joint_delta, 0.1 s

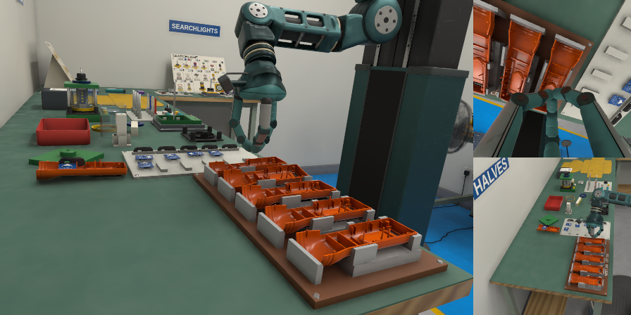R joints 8 -18 109 40 -93 88, 272 44 72, 0 0 -100, -8 -100 0, 0, tips 0 -6 151, 8 4 151, -8 5 150. Torso joints 839. Base. Camera 537 634 225, -35 -90 -27, -94 34 8

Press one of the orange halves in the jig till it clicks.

R500500498500502499500t500505497i493496496m508496496
